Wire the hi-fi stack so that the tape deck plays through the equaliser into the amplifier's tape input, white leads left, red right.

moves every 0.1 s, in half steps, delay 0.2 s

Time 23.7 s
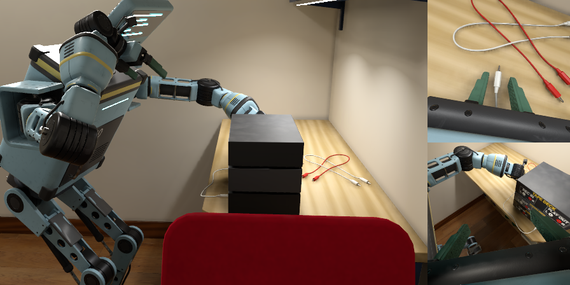C519 R454544532550564559581489443110e423564445 L578636590567574504506500400036e493578646

hold
hold
hold
hold
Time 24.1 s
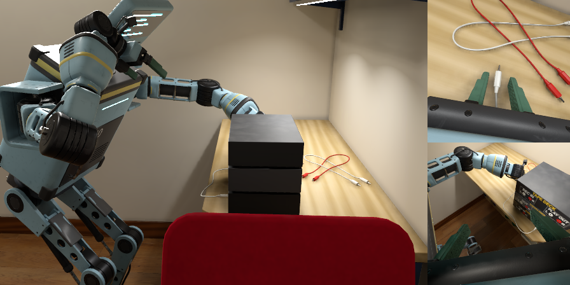C519 R454544532550564559581489443110e423564445 L578636590567574504506500400035e493578646

hold
L500500500500500500464
hold
L501500502
hold
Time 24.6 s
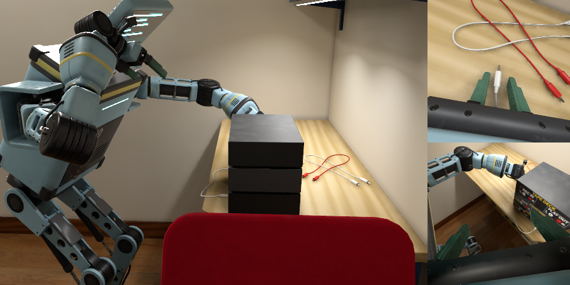C519 R454544532550564559581489443110e423564445 L578636590567574504506500400032e493578646

hold
hold
L501492502
L499482504
L498464507
